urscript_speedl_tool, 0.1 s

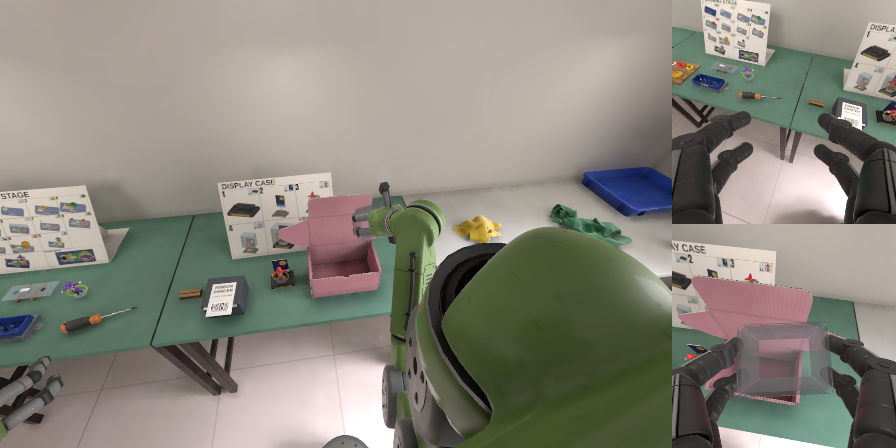R 102 510 531, -20 64 74, 95 -5 30, 77, tips 18 -47 146, 18 46 146, -18 47 147, -18 -46 146. L -513 484 120, -34 58 74, 91 0 42, 65, tips 19 41 147, 18 -41 147, -18 -41 147, -18 41 147. Base. Head -37 45. Camera 849, 0 71 71, 100 0 0

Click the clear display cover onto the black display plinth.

speedl(in_tool([-0.019, -0.217, 0.095, -0.03, -0.24, 0.05]), a=5) # right
rq_move(129) # right
set_thumb([0.000, 0.000, 0.000]) # right
set_index([0.000, 0.000, 0.000]) # right
set_middle([0.000, 0.000, 0.000]) # right
set_ring([0.000, 0.000, 0.000]) # right
speedl(in_tool([0.000, 0.000, 0.000, 0.00, 0.00, 0.00]), a=5) # left
rq_move(122) # left
set_thumb([0.000, 0.000, 0.000]) # left
set_index([0.000, 0.000, 0.000]) # left
set_middle([0.000, 0.000, 0.000]) # left
set_ring([0.000, 0.000, 0.000]) # left
set_base([0.000, 0.000, 0.00])
set_head([0.00, 0.00])
